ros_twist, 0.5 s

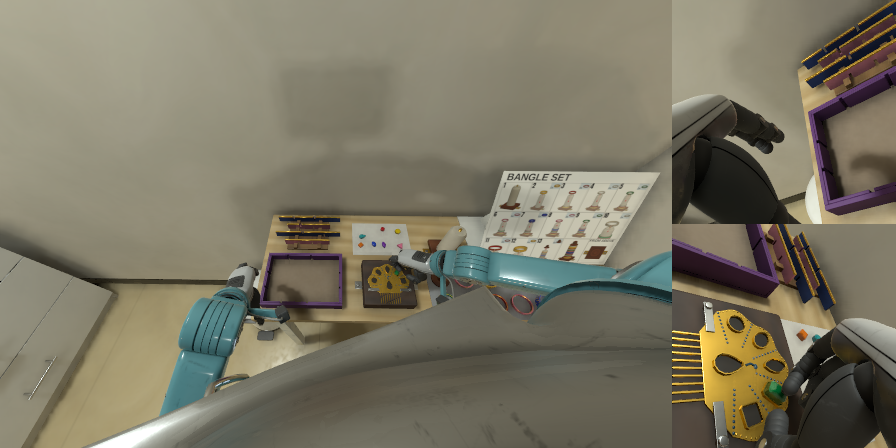R 277 -298 856, 0 0 -100, 89 45 0, 8, tips 18 31 106, 18 64 108, 7 43 74. L 319 97 950, 0 0 -100, -100 0 0, 96, tips 15 12 123, 21 -106 124, 4 -106 125. Base. Camera 100 -24 1482, 54 -19 -82, -33 -94 0

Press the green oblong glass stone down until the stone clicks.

right_twist: {linear: {x: 0.002, y: -0.001, z: -0.022}, angular: {x: 0.00, y: 0.00, z: 0.00}}
right_gripper: {position: 0.008}
right_thumb: {thumb_x: 0.000, thumb_y: 0.000, thumb_z: 0.000}
right_index: {index_x: 0.000, index_y: 0.000, index_z: 0.000}
right_middle: {middle_x: 0.000, middle_y: 0.000, middle_z: 0.000}
left_twist: {linear: {x: 0.000, y: 0.000, z: 0.000}, angular: {x: 0.00, y: 0.00, z: 0.00}}
left_gripper: {position: 0.096}
left_thumb: {thumb_x: 0.000, thumb_y: 0.000, thumb_z: 0.000}
left_index: {index_x: 0.000, index_y: 0.000, index_z: 0.000}
left_middle: {middle_x: 0.000, middle_y: 0.000, middle_z: 0.000}
cmd_vel: {linear: {x: 0.000, y: 0.000}, angular: {z: 0.000}}
